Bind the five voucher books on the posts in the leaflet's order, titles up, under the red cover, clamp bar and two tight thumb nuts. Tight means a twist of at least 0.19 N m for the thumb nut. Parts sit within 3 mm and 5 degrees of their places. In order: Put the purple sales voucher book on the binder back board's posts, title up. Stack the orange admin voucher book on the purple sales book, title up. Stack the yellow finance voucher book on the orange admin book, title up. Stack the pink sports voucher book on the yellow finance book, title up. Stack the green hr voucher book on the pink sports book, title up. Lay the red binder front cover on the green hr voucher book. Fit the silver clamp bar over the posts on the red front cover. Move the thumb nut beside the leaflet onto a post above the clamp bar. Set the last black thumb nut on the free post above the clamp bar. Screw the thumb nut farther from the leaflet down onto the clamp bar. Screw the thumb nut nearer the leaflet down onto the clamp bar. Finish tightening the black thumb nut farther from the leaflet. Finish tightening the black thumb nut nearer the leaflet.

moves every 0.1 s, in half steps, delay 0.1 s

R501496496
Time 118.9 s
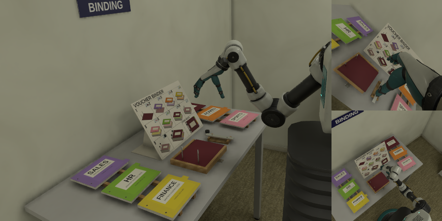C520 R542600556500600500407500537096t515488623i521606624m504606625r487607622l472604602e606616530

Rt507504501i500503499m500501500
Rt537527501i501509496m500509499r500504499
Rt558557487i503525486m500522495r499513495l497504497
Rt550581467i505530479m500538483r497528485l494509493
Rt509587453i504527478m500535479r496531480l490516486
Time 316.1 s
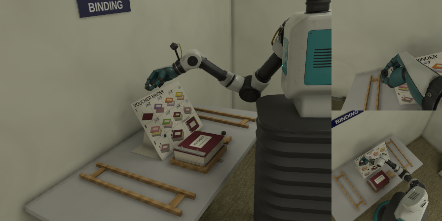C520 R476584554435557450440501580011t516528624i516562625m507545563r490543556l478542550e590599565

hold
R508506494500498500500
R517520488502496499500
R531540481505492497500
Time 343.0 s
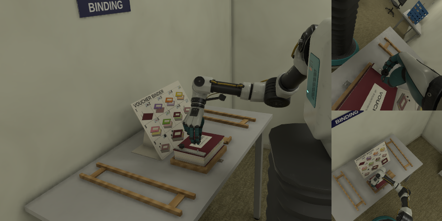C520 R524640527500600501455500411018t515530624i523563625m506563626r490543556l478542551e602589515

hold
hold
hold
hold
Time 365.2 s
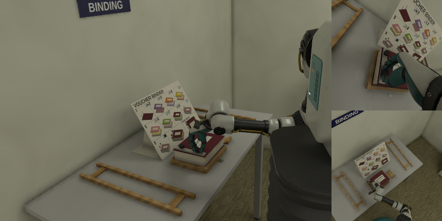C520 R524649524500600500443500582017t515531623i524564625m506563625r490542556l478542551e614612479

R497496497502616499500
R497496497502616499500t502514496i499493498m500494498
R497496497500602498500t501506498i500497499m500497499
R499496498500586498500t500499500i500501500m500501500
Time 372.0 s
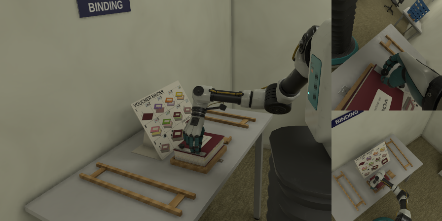C520 R523649524500600501454500411022t515529624i524566625m506564625r490541566l479539559e599593507

R502496499500500500500t502520493i499491497m499491496r500500497l500501498
Rt502522492i499489496m499490495l501500497
Rt502518493i499490497m500491496r500500497l501501497
R501496496502504500500t502518494i498489497m500491496r500500497
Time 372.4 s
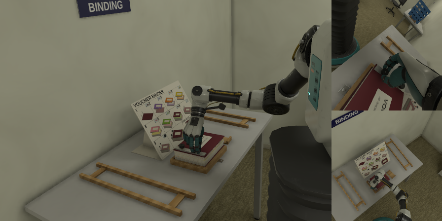C520 R523649525500600500455500411016t515532623i524565625m505562624r490541563l479539557e598593507

R503494497502518500500m500491497l500500498
R505494497500540500500t502517494m500492497r500500497l500500498
R504496499500566500500t503517494i499490497l500500498
R504496499500586500500t504518494m500491497r499501497l500501498
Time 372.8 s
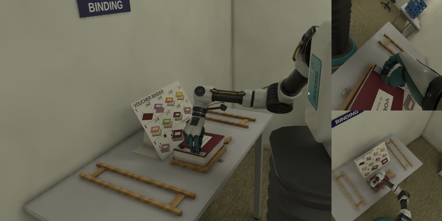C520 R523649525501600501444501417016t514532623i523565625m506562624r491541560l479540554e603592508

R505496497501590502500t504520493i498489497m500490496l500501498
R503496497501586502500
R501496494500584502500t504518494m500491496r500501498l500501499
R501496494500582502500t504516495i498489497l500501499
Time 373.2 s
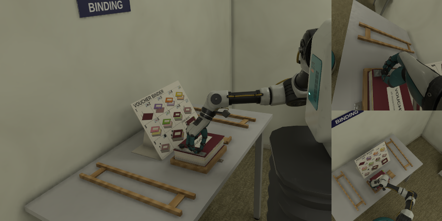C520 R524649525501600501407501464016t514533623i524565625m506562625r490541557l478541552e620588510

R501496494501584502500t503515495i499490497m499492497r500501499
R499496494502586500500t503515495r500501499
R499496494500594500500t503514495i499491497m500493497
R499496496500602500500t503513496r500501500
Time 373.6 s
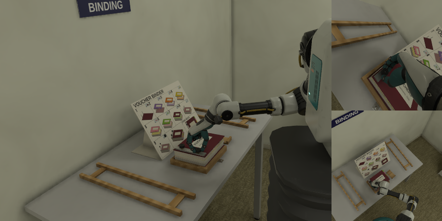C520 R524649524500600500402500522016t515532623i524565625m506562625r490542556l478542551e626596500

R497496495502612500500
R497496495502616499500t503514495
R497496495502618499500
R495496497502620500500t503516495m499493497
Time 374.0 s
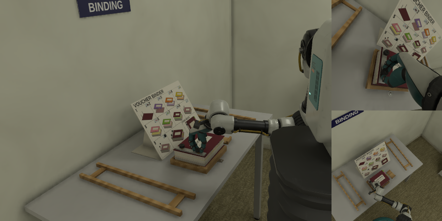C520 R524649524500600500444500583017t515532623i524565625m507562625r490543556l478542551e614612479

R495496497502618500500
R495494497500616498500t503513496i498493498m500495498
R496494499500602498500t501505499i499497500m500498500
R496494499500580498500t500499500i500501500m501501500
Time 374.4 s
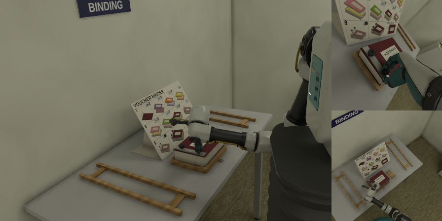C520 R524649523499600500524500597017t515532623i524564625m506562624r490543556l478542551e591615467

R498494500500524498500t501497500i501503500m500503500
R498496500500466500500t501497500i501504500m500504500
R502496499500420500500
R505496497500396500500i500501500
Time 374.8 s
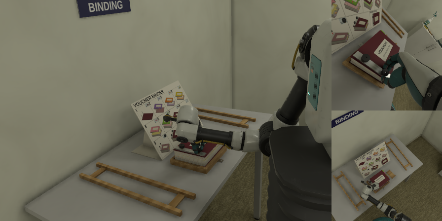C520 R523649524500600500544500590023t515528624i524567625m506566625r490543556l478542551e584613467

R505496497502384500500t500498500m500502500r500499502l500499501
R502496499502382500500m500502500r500500504l501498505
R500496498500382500500t500498500i499501500m500502500r500499503l500499503
R500498498500382500500r500498506l501499505
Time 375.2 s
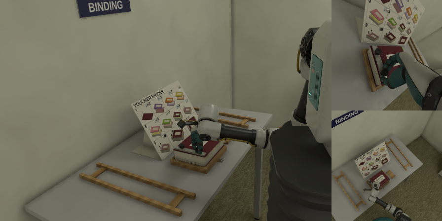C520 R524649524500600501469500595027t515526624i524568625m506568625r490542558l478541553e606615472

R500498498498386501500m500501500r500498505l500499504
R500496500498392501500r500500503
R498494500498400501500t500499500r500500502l500499502
R498496500500410500500r500500502
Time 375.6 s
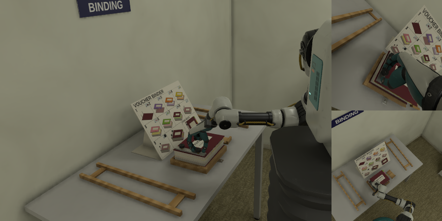C520 R524649524501600501409500542029t515525624i523569625m506569625r490541564l478539558e624602494

R498498500500416500500t500499501l501500501
R500498502498420500500
R500496502498420500500
R498496501498420500500
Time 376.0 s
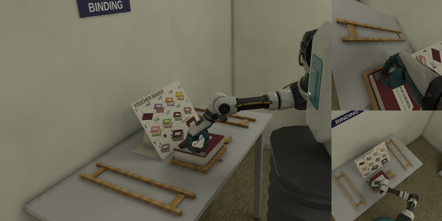C520 R524649524501600501402501482030t514524624i523569625m506569625r490541566l479539559e623590508

R498496501498412500500
R496496499498408500500
R497494497498414500500t501506500i500496500m500495500
R497494495498436500500
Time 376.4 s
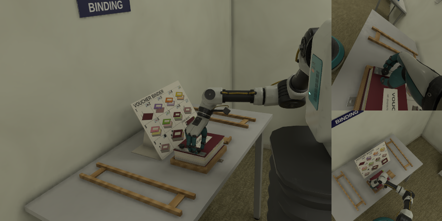C520 R524649525500600502429501429030t514524625i523569625m506569625r490541566l479539559e610590509

Rt500506500i500496500m500495500
R503496497499506498500i500498500m500497500
R504496499500542498500t500507498i500497499m500497499
R504498499500574500500t502517494i499493498m500493497r500500497l500500498
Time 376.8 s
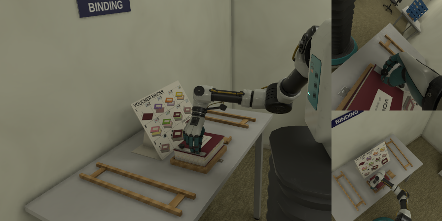C520 R523649524500600500449500414021t515529625i523566625m506564625r490541566l479539559e602592508

R504498499500590500500t503521492i499490497m500491496
R503496497500592500500t503517494i499491497r500500497l501500497
R501496496500586500500i498489497m499490496r500500497
R499496494501582502500t503515495i498490497l501501498
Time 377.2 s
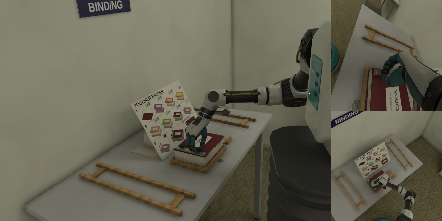C520 R524649525501600500411501454016t514533623i524565625m507564625r490541563l479539557e618588510

R499496494501582502500r500500497l500500498
R499496496501584502500m500492497l500500498
R499496496500588500500t503515495r500500497l500500498
R499496496502598500500i499491498l500501498
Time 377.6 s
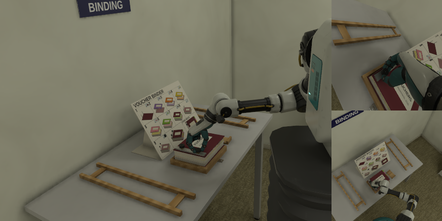C520 R524649524500600500401500511017t515532624i524565625m506563625r490541560l479539554e626594503

R497496495502606500500t503514496r500501498l500501498
R497496495502612500500i498492498
R497496497502618500500t503513496m500493497r499501499l500501499
R497496497502620499500t503512496i498493498m500494498r499501499
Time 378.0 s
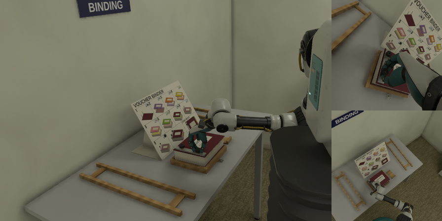C520 R524649524500600500433500574017t515532624i524565625m506563625r491541557l479540552e617610483

R497496497500618498500t502512497i499494498m500495498l500501499
R497496497500618498500t502511497r500501499
R496496499502614499500t501508498i499496499m500497499
R496494499502598499500t501502500i500499500m500499500
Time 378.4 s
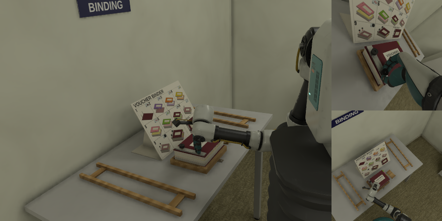C520 R524649523500600499510501600017t515531624i524564625m506563625r490542556l478542551e595615468

R499494498500568498500t501499500i500502500m500502500r500499501l500500501
R499496498500508500500t502497500i500504500m500503500
R500496498500450500500t501496499i500505500m500504499
R505496497500410500500i500503500
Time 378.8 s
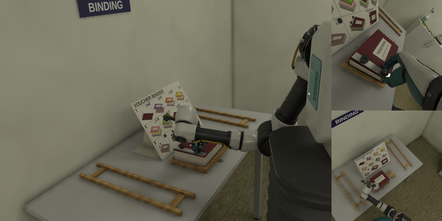C520 R523649524500600500551500586022t515529624i524566625m506565625r490542557l478542552e582613467

R505494497500392500500t500497500i500501500m500502500l501499500
R502496499500384500500r500500502l501498503
R502496500502382500500m500501501r500499506l500499502
R502498499500384500500t500499500l500499506
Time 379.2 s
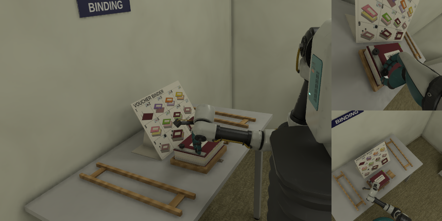C520 R524648524501600500482500598029t515525624i524569625m506568625r490541558l478541552e602615470

R500498498500382500500m500501500
R499496498498386501500r500500502l501499504
R499496498498392501500r500500502
R500496500498404501500r500500502
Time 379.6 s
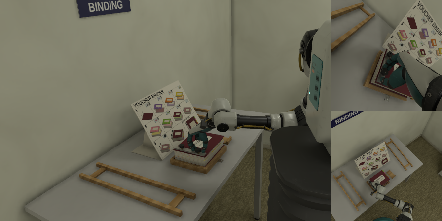C520 R524649524501600501416500554030t515524624i524569625m506569625r490540563l478539558e622605490

R500496500498414501500r500500502l500500501
R498496501498420500500
R498496501498420500500
R498496501498420500500
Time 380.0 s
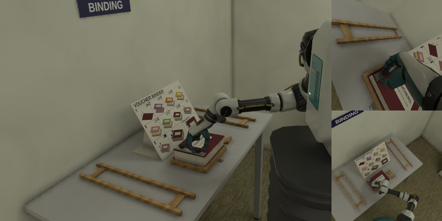C520 R524649524501600501400501493030t515524624i524569625m506569625r490540566l479539560e625591506

R498496501498416500500
R498496500498412500500
R496496499498408500500t500503500i500498500m500497500
R497494497498422500500t500504500i500496500m500495500
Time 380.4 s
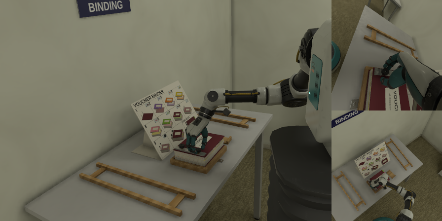C520 R524649525500600501422501438030t515524624i524569625m506569625r490540566l478539560e613589510

R497494495498442500500i500501500
R501496496498468500500t500503500m500496500
Rt500503500m500499500
Rt500501500i500498500m500499500
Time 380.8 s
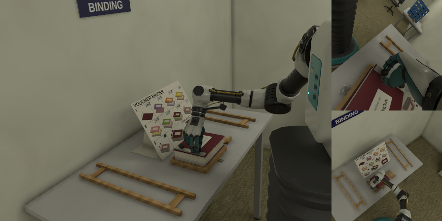C520 R523649524499600500455500411024t515528624i524569625m506565625r490540566l478539560e599593507

Rt501510497i499493499m500494498r500500498l500500498
R500496498t502521492i499488497m499489495r500500497l501500497
R500496498500506498500t501515495i499492498m499492496
R501496496500520498500m500491496r500500497l501501497
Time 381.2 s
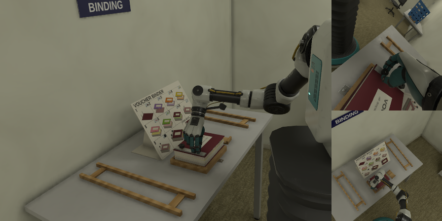C520 R523649524500600500455500411017t516532623i523565625m506564625r490540564l479539558e599593507

R500496498502542500500t502517494i499492498m500490496r500500497
R502496499502568500500t502518494l501500498
R504496499502588500500t502519493i499492498r500500497l500500498
R503496497502590500500t502518494l500500498
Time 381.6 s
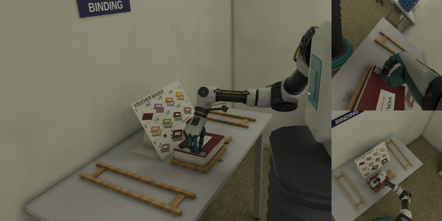C520 R524649525501600501432501427017t515532623i524565625m506563625r490540561l479540555e608591509

R501496496501586502500t502519493i498491497m500489495r500501497l500500498
R501496496500582502500t503522491i498487496m499485494l500501498
R501496496500582502500t503523491
R499496496502582500500t503522492i498488497r499501499
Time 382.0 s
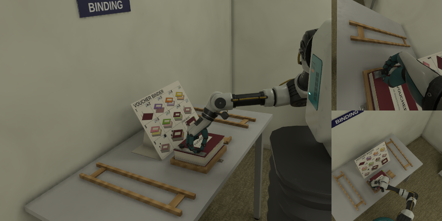C520 R524649524501600500402501479016t515533623i524565625m506564625r490541558l479540552e623589508

R499496498502586500500t503521492i498490497m500487495l500501499
R499496498502596500500t503520493m501488495r500501499
R499496498502604499500t503517495i499492498m501490496r500501499
R499496498502612499500t503515495i499493498m500491496
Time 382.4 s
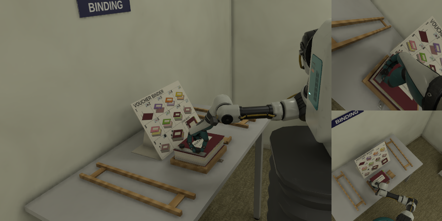C520 R524649524500600499408500539016t515532623i523564625m506563625r490542557l478541551e625600496

R499498498502618499500t503514496i499494499m499492497r500501499
R499498498502618499500t503512496i499496498m499493497
R499496498502614499500t503511497i499496499
R499496498501588496500t504510497
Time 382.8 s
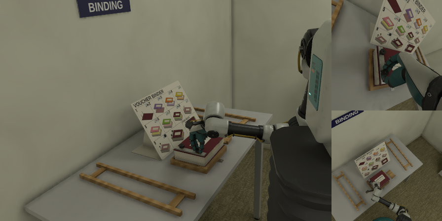C520 R524649524499600500465500594017t514531624i524564625m506563625r490543556l478542551e608614473

R497496497500560498500t505513497i499494499
R499496498500544498500t507514496i499494498
R499496498500540498500t508514496
R499498498500538498500t509512496i499495498m500495498
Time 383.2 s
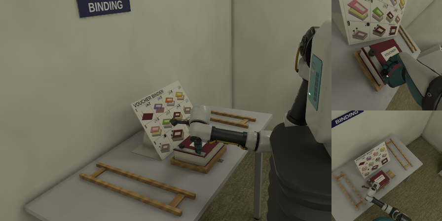C520 R524648524499600500514500599016t511531624i524564625m506562625r490543556l478542551e594615467

R497496497500542498500t507509498i499497499m500496499
R497496497500554498500t502503500i500499500m500499500
R496496499500556500500t500499500i500501500m500501500
R498498500498514500500t499497500i500503500m500503500
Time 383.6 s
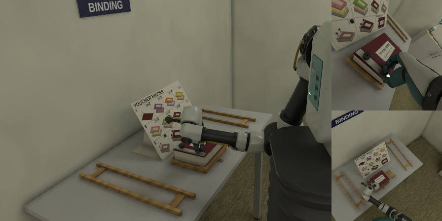C520 R524648523500600501544499590017t512531624i524565625m506562625r490543556l478542551e585614467

R499498498499460498500t500496500i500505500m500505500
R503498497499416498500i500503500
R505496497500394500500i500501500
R505496497500384500500t502498500m500502500r500498504l500499504
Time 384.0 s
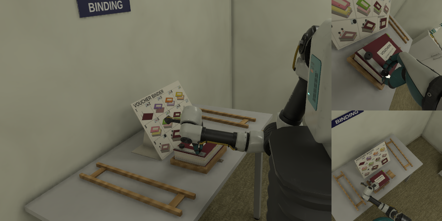C520 R523649524501600500527500596026t511527624i524569625m506567625r490543556l478542551e589615467

R504496499500382500500t503498500l500499503
R502496499498382500500i500501500r500498507l501498506
R500498498498384500500t502499500l500500503
R499498498498386500500m500501500r500500504l500500503
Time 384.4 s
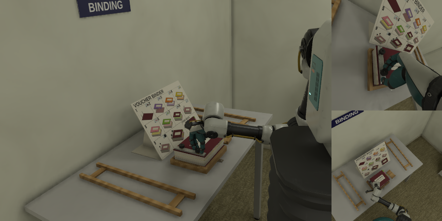C520 R524648524501600501448500585029t514525624i524569625m506569625r490541560l478540555e612613477

R500498498498392500500r500500502l500500502
R500496500498400501500r500500502
R498496500498412501500r500500502
R498496500498418500500l501500501
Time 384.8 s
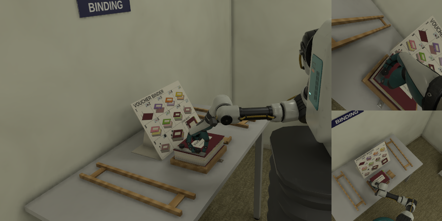C520 R524649524501600501403501524030t515525624i524569625m506570625r490540565l478540558e625597499

R498496500498418500500
R498496501498418500500l500499501
R498496501498418500500
R498496501498412500500
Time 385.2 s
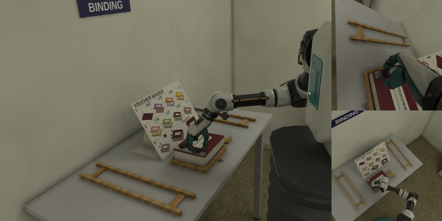C520 R524649524501600501405501468030t515525624i524569625m506570625r490540566l479539559e621589509

R498496500498408500500
R497496497498418500500
R497496495498438500500
R499496496498462500500
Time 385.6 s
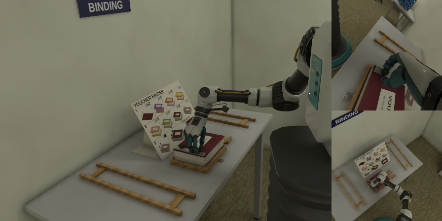C520 R524649525500600501441501419030t515525624i524570625m506570625r490540566l478539560e605592508

hold
hold
R502496499
hold
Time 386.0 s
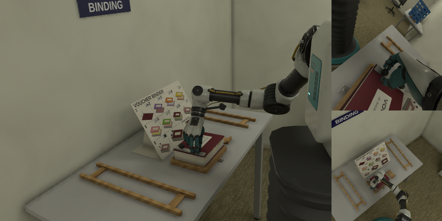C520 R523649525500600501455500411030t515525624i524570625m506570625r490540566l478539560e599593507

Rt500506500i500495500m500493500
Rt500510500i500490500m500489500
R500496498499500498500t500507500i500492500m500493500
Rt501506498i499499499m500498498r500500499l501500499
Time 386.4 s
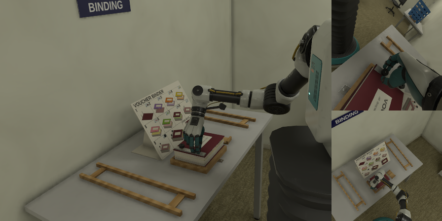C520 R523649524500600500455500411021t515529624i524566625m506565626r490540566l478539560e599593507

Rt503519493i498493497m500493495r500500497l501501497
Rt504531486i497487494m500486492
Ri498485495r500500497l501500497
Rt504530487i497482494m499483493r500500497l500500498
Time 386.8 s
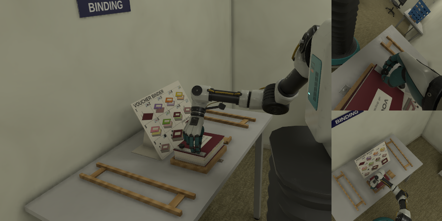C520 R523649525501600500455500411017t515533623i524565625m506564624r490540564l479540557e598593507

R503496497502502500500l500500498
R503496497502506500500r500500497l500500498
R503496497500518500500t505530486m500485494l500501498
R502496499500544500500r500500497l500501498
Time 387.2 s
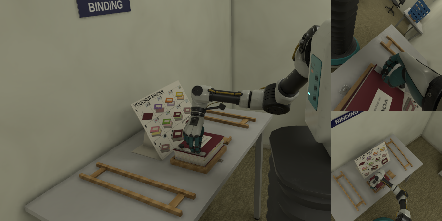C520 R523649525501600500454501411016t514533623i523564625m505562624r490540560l479539555e599593507

R502496499500568500500
R503496497501580502500t508530486m500485493r500501498l500501498
R502496499501584502500
R502496499502584500500
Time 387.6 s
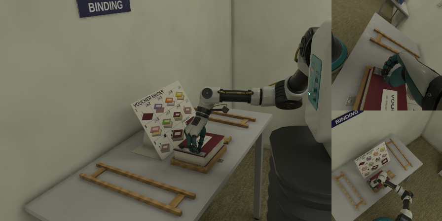C520 R524649524501600500422501437015t510534623i524564625m506563625r491540558l479541552e612590510

R500496498502582500500t511530486m498483492r499501499l500501499
R500496498502580500500
R500496498502580500500
R500496498502582500500t512530486r500502499
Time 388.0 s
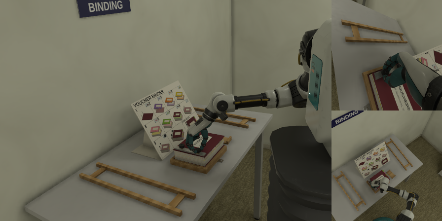C520 R524649524501600500401501490015t510534623i524563625m505564625r490542556l478542551e624590507

R500496498502580500500
R500496498502556500500
hold
hold
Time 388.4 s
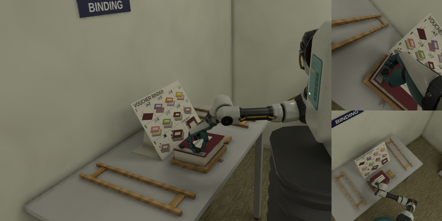C520 R524649524500600500408500539013t511534622i525564625m504562624r490543556l478542551e625600496

hold
Rt508517494i498490497m501492497
Rt501502500i500499500m500499500
R500496500500502498500t500498500i500502500m500502500
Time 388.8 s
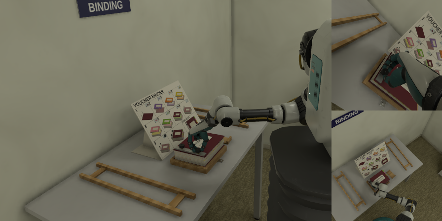C520 R524649524500600500409500541014t511534623i525564625m504562625r490543556l478542551e625601495

Rt500496500i499504500m499504500
R499498498500502500500t501493500i499505500m500506500r500499502l500499501
Rt503492501i499505500m501505500r500498504l500499503
Rt504495501i499502500m502503500r500496505l501498506
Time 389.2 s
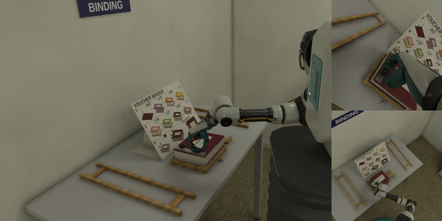C520 R524649524501600500409501542025t511528623i525569625m504567625r490543557l478542551e624601495

R499496498500498500500i499499500m502501500r500498506l501499504
R499496498500480500500r500500504
R500498498500460500500r500501503l500500502
R500498500500438500500r500500502
